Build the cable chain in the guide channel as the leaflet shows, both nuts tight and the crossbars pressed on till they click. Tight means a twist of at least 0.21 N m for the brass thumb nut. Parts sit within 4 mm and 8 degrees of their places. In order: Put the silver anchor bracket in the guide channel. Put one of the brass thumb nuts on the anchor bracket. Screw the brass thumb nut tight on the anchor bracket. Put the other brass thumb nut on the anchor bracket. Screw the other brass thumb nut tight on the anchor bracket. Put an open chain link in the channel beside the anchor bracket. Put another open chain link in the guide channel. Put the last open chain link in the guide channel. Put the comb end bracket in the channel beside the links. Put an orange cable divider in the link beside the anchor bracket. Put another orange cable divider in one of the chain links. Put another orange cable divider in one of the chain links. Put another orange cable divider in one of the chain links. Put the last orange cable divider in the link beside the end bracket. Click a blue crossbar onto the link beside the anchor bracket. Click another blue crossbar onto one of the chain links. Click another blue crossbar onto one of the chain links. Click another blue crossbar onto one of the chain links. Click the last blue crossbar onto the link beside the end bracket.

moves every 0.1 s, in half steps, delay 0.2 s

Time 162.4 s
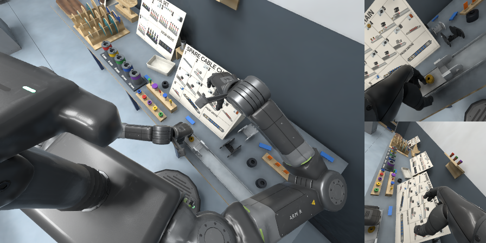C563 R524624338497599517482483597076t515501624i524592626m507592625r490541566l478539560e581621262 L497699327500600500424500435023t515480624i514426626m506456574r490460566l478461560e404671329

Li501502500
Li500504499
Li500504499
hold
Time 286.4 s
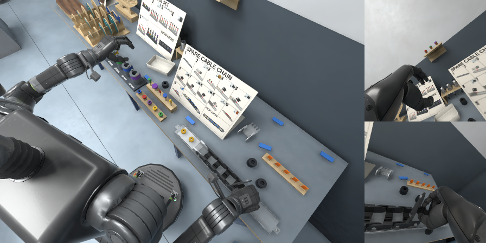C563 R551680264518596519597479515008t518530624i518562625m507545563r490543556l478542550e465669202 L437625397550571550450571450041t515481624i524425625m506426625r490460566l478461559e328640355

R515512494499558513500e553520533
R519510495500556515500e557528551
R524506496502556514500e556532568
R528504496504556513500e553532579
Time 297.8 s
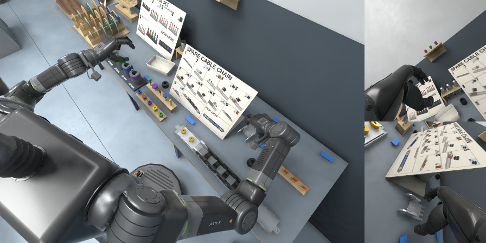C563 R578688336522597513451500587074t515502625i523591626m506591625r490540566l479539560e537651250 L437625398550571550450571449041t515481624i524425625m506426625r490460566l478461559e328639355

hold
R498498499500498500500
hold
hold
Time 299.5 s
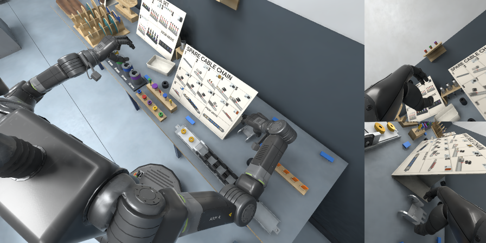C563 R577694337521597515443500582074t515502625i523591626m506591625r490540566l479539560e536652253 L437625398550571550450571449041t515481624i524425625m506426625r490460566l478461559e328639355

R500516500
R499510498
hold
hold
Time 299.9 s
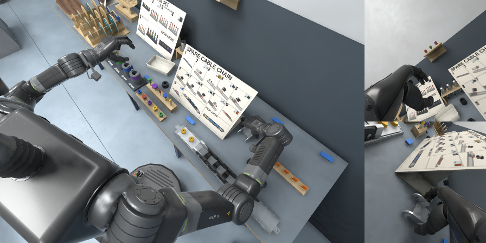C563 R577698337521597515443500582074t515502625i523591626m506591625r490540566l479539560e535653253 L437625398550571550450571449041t515481624i524425625m506426625r490460566l478461559e328639355

hold
Rt500504500i500497500m500495500
hold
Rt500504500m500495500
Rt500504500i500497500m500495500
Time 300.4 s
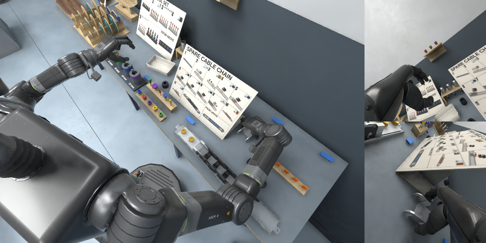C563 R577699337521597515443500582070t515504625i523589626m506589625r490540566l479539560e535653253 L437625398550571550450571449041t515481624i524425625m506426625r490460566l478461559e328639355

Rt500504500m500495500
Rt500504500i500497500m500495500
Rt500504500i500497500m500500499
Rt500504500i500497500m500501500
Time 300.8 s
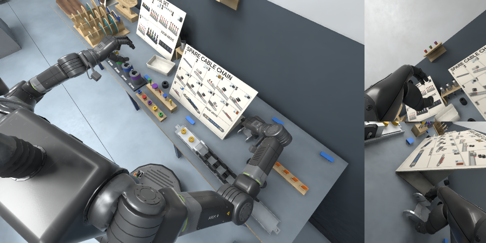C563 R577699337521597515443500582060t515509625i523586626m506583625r490540566l479539560e535653253 L437625398550571550450571449041t515481624i524425625m506426625r490460566l478461559e328639355

Rt500499500i500496500
hold
Rt500499500i500501500
Rt501512499i500496499m500494499r500500499l500500499
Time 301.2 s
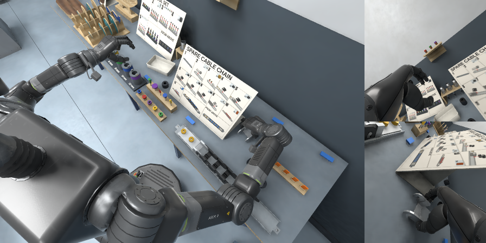C563 R577699337521597515443500582057t515510625i523582626m506583625r490540566l479539560e535653253 L437625398550571550450571449041t515481624i524425625m506426625r490460566l478461559e328639355

Rt502524497i500490499m500489498r500500497l500500497
Rt502531494i499486498m500486497l501500497
Ri499486498r500500497l501501497
R498492501t502531493i499483497m499484496r500500497l501501497
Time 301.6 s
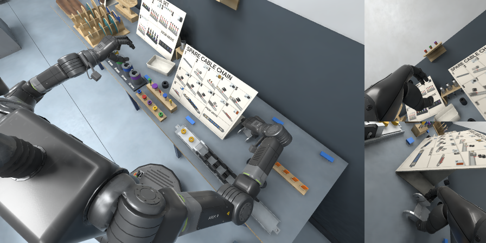C563 R577699337521597515443500582053t515513624i524581625m506582625r490540565l479539558e535653253 L437625398550571550450571449041t515481624i524425625m506426625r490460566l478461559e328639355

R498482501r500500497
R501464496500502500500r500500497l500500498
R503448489500510500500
R508440469500518500500r500501497l500500498
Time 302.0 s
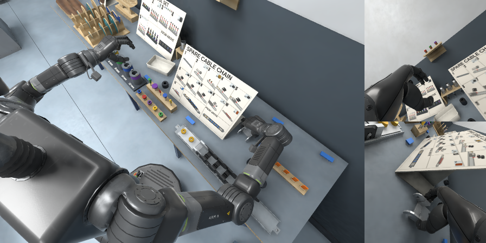C563 R577697337521597515443500582052t515514625i524581625m506581625r490540560l479540554e535653253 L437625398550571550450571449041t515481624i524425625m506426625r490460566l478461559e328639355

R513436441500528500500
R517440419500536500500
R514446407500538500500r499501499l500501499e495494408
R507456405498540501500e487494408
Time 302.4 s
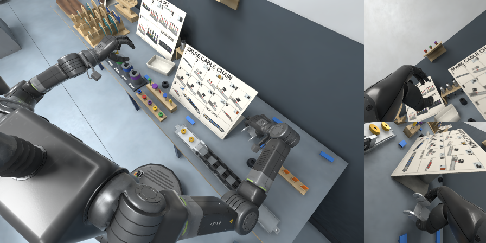C563 R579685329523597511457500590052t515514625i524581625m506581625r491541557l479540552e537651239 L437625398550571550450571449041t515481624i524425625m506426625r490460566l478461559e328639355

R502462400498542501500e478494404
R495470400498544501500r500502499l500501499e468498407
R489478399498544501500e458506414
R484486397498548501500e445514422
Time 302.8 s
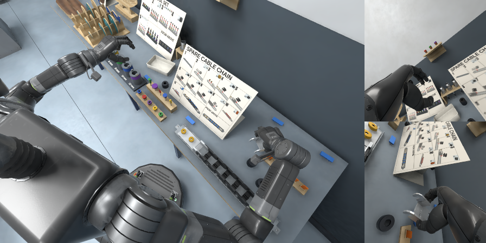C563 R581676308526597503485500599052t515514625i524580625m506581625r490541557l478541551e532650220 L437625398550571550450571450041t515481624i524425625m506426625r490460566l478461559e328639355

R481494400500548500500e434524433
R480500398500548500500e424528444
R478506396498550501500e418530452
R478510398498550501500e417530461
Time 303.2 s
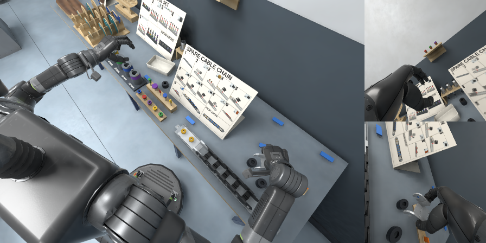C563 R578674289526597496515500599052t515514625i524580625m506581625r490543556l478542551e523653208 L437625397550571550450571450041t515481624i524425625m506426625r490460566l478461559e328639355

R477516401498548501500
R479524400498550501500
R482530403498550501500
R487538423500544500500
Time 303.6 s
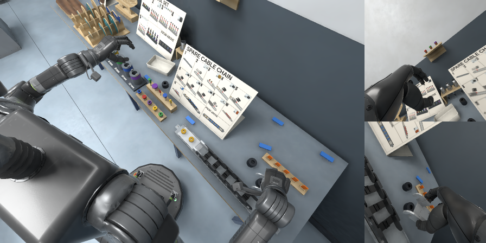C563 R573676264522597487552500585052t515514625i524580625m506581625r490543556l478542551e501660197 L437625397550571550450571450041t515481624i524425625m506426625r490460566l478461559e328639355

R494544454500534500500
R497542480498522501500
R499528496
R501516502
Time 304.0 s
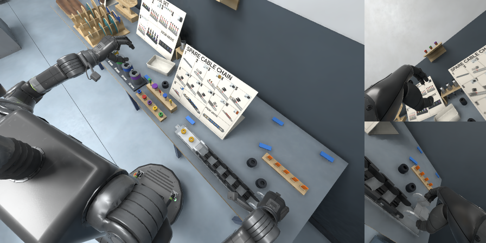C563 R571684250518597482575499566052t515514625i524580625m506581625r490543556l478542551e488665198 L437624397550571550450571450041t515481624i524425625m506426625r490460566l478461559e328639355

hold
hold
hold
hold
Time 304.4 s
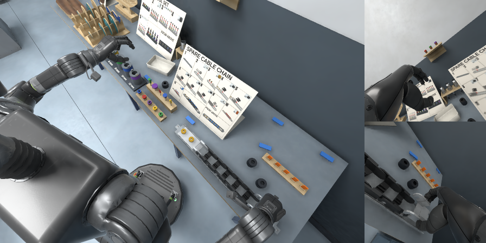C563 R571687249517597480576500565052t515514625i524580625m506581625r490543556l478542551e487665198 L437625397550571550450571450041t515481624i524425625m506426625r490460566l478461559e328639355

hold
hold
hold
R501498504
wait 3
R501500504
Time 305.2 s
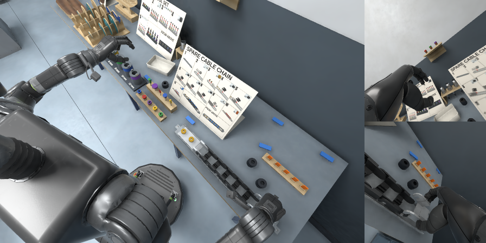C563 R571687250517597480576500565052t515514625i524580625m506581625r490543556l478542551e487665198 L437625397550571550450571450041t515481624i524425625m506426625r490460566l478461559e328639355

R503504503498500499500
R503508503
R501510504498500499500
R501510504
R501510502
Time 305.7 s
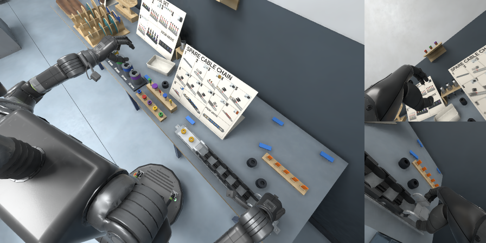C563 R571689250518596479576500565052t515514625i524580625m506581625r490543556l478542551e487666199 L437625397550571550450571450041t515481624i524425625m506426625r490460566l478461559e328639355

R501510502
R501510502
R501508502
R501510502
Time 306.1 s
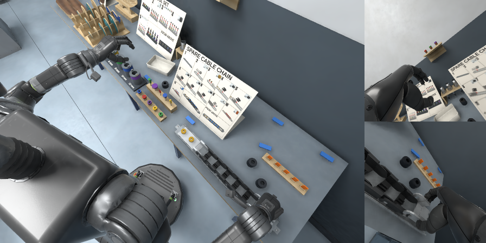C563 R571692250518596479576500565052t515513625i524580625m506581625r490543556l478542551e486666199 L437625397550571550450571450041t515481624i524425625m506426625r490460566l478461559e328639355

R501510502
R501510502
R501510502
R501510502
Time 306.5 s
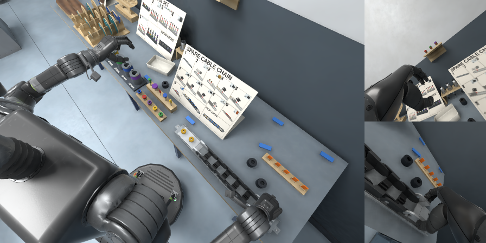C563 R571694250518596479576500565052t515513625i524580625m506581625r490543556l478542551e485667199 L437625397550571550450571450041t515481624i524425625m506426625r490460566l478461559e328639355

R501510502
R501510502
R501510502
R501512502t502532492i498485498m501485497
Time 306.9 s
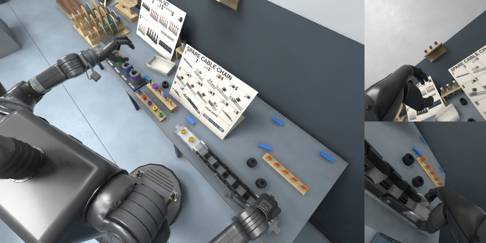C563 R571696250518596479576500565052t515513625i524580625m506580625r490543556l478542551e484667200 L437625397550571550450571450041t515481624i524425625m506426625r490460566l478461559e328639355

R501514504
R501510504
R501498502
hold
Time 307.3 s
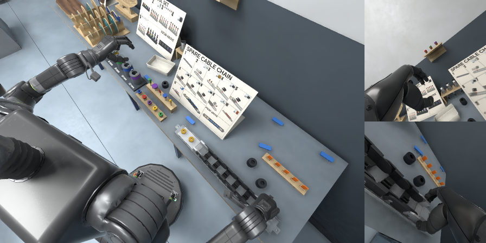C563 R571698250519596479576500565052t514513624i523580625m507580625r490543556l478542551e484667200 L436625397550571550450571450041t515481624i524425625m506426625r490460566l478461559e328639355

R502498501
hold
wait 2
Rt501518497i499492499m500492498
Rt500502500i500499500m500499500
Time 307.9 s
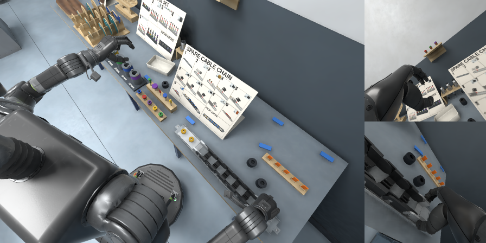C563 R571697250518596479576500565055t515511624i524581625m507581625r490543556l478542551e484667200 L437625397550571550450571450041t515481624i524425625m506426625r490460566l478461559e328639355

Rt500499500i500501500m500501500
Rt500499500i500502500m500502500
Rt500499500i500502500m500502500
Rt500498500i500503500m500503500
Rt500492500i500507500m500507500r500499502l500499501
Rt500491500i500509500m499509500r500500504l501498505
Rt500494500i500506500m499506500r500499504l500499504
Rt500498500r500498506l501499506
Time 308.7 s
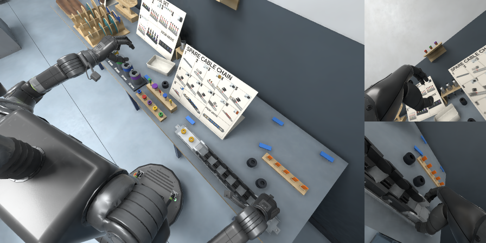C563 R571697250518596479576500565067t515505624i524587625m507587625r490542557l478541551e484667200 L437625397550571550450571450041t515481624i524425625m506426625r490460566l478461559e328639355

R501492502
R501478502t500501500r500500503l501499504
R501462502r500500502l500500502
R501450502r500500502
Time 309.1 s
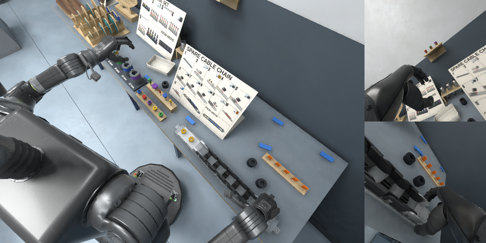C563 R571696250518596479576500565075t515501624i524591625m506591625r490541564l479539558e484667200 L437625397550571550450571450041t515481624i524425625m506426625r490460566l478461559e328639355

R501450502
R501460502
R501476502
R501490502
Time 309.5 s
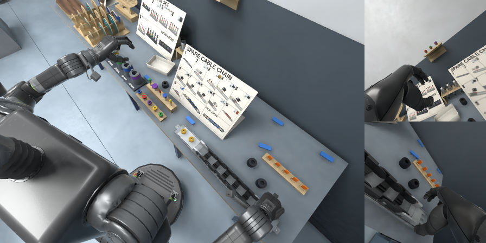C563 R571687250518596479576500565074t515502624i524591625m506591625r490541566l479539560e488665198 L437625397550571550450571450041t515481624i524425625m506426625r490460566l478461559e328639355

hold
hold
Ri500501500
Rt500497500i498504500m499490498
Rt500492500i495509500m498468485
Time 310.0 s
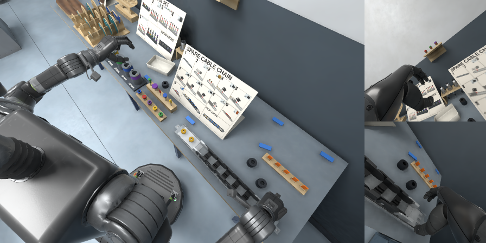C563 R571685250518596479576500565074t515502624i524591625m506591625r490541566l479539560e489665198 L437625397550571550450571450041t515481624i524425625m506426625r490460566l478461559e328639355

Rt500488499i494510499m499456462
Rt500489499i494508499m501468456
Ri496505499m501486471
hold
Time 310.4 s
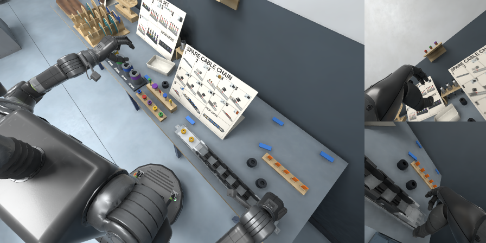C563 R571685250518596479576500565070t515490624i517603624m505546589r490541566l479539560e489665198 L437625397550571550450571450041t515481624i524425625m506426625r490460566l478461559e328639355

Rm501499495
hold
Rt500505501i500499500
R507498509t500511501i500494501m500500499
